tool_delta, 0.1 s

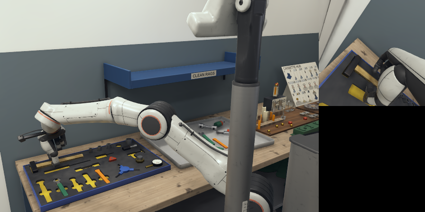R -450 588 1132, 11 99 11, -53 -4 85, 20, tips 24 37 155, 24 95 156, 9 62 97, -14 57 86, -31 56 78. Base. Camera 1436, 0 29 96, 100 1 0

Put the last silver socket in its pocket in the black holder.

R461485494501501508501t500500500i500501500m499500507r500500503l500500502 B500500500
